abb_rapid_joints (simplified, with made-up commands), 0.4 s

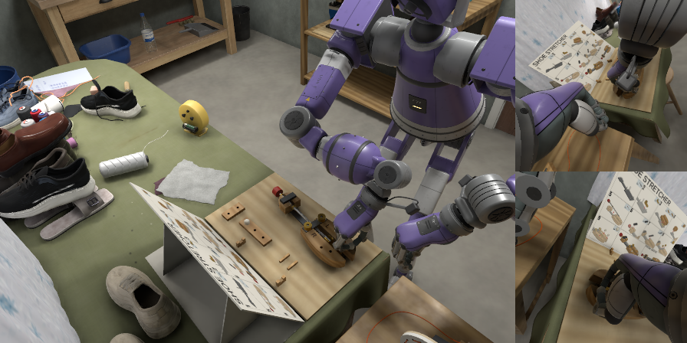R joints 87 6 -85 98 21 -108 107, 468 65 781, 1 1 -100, 91 -42 1, 4, tips 18 33 106, 18 59 108, 6 45 63, -10 43 56. L joints 69 66 -43 118 77 -61 -7, 468 202 871, 0 0 -100, -64 77 0, 0, tips 15 -42 124, 21 -51 126, 4 -50 125, -12 -51 122. Torso joints 374. Base. Camera 1008 325 1595, -50 -53 -68, -67 74 -8
T_ROB_R: MoveAbsJ [87.0,5.6,-85.4,97.8,21.2,-108.0,106.6], v10, fine, tool0;
T_ROB_R: g_MoveTo 4.0;
T_ROB_R: Set_thumb [17.6,33.2,105.7];
T_ROB_R: Set_index [18.2,59.0,108.0];
T_ROB_R: Set_middle [6.5,45.3,62.9];
T_ROB_R: Set_ring [-10.0,42.6,55.7];
T_ROB_L: MoveAbsJ [69.3,65.5,-42.8,118.5,77.0,-61.0,-7.5], v10, fine, tool0;
T_ROB_L: g_MoveTo 0.0;
T_ROB_L: Set_thumb [14.5,-41.8,123.7];
T_ROB_L: Set_index [21.4,-51.4,125.6];
T_ROB_L: Set_middle [4.0,-49.6,124.9];
T_ROB_L: Set_ring [-12.2,-50.7,121.6];
Set_torso [374.1];
Set_base [0.0,0.0,0.0];

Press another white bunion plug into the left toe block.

T_ROB_R: MoveAbsJ [86.3,5.5,-86.0,96.5,20.8,-106.8,106.6], v20, fine, tool0;
T_ROB_R: g_MoveTo 0.0;
T_ROB_R: Set_thumb [20.6,54.2,93.7];
T_ROB_R: Set_index [23.2,37.5,92.5];
T_ROB_R: Set_middle [6.5,45.4,63.0];
T_ROB_R: Set_ring [-10.0,42.7,55.6];
T_ROB_L: MoveAbsJ [69.4,65.4,-42.8,118.2,77.1,-61.2,-7.7], v10, fine, tool0;
T_ROB_L: Set_thumb [14.6,-44.6,122.8];
T_ROB_L: Set_index [21.6,-49.1,124.8];
T_ROB_L: Set_middle [3.9,-49.8,124.4];
T_ROB_L: Set_ring [-12.2,-51.6,121.7];
Set_base [0.1,0.1,0.0];
